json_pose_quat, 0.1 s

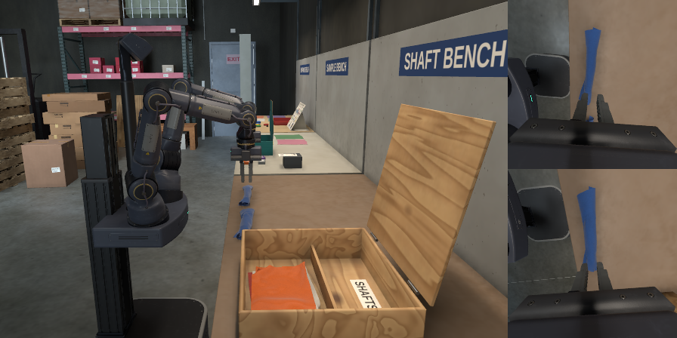R 450 -188 997, 0 -1 -100, 100 0 0, 16. L 449 198 997, 0 0 -100, 100 1 0, 16. Base. Camera 499 -1610 1374, -2 97 -23, 100 1 -1
{"right": {"position": [0.450, -0.188, 0.997], "rotation": [0.002, 0.707, 0.708, -0.002], "gripper": 0.016}, "left": {"position": [0.449, 0.198, 0.997], "rotation": [0.002, 0.704, 0.711, -0.001], "gripper": 0.016}, "base": [0.000, 0.000, 0.000]}

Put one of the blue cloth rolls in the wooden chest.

{"left": {"rotation": [0.001, 0.703, 0.711, -0.001]}, "base": [-0.002, 0.014, 0.000]}
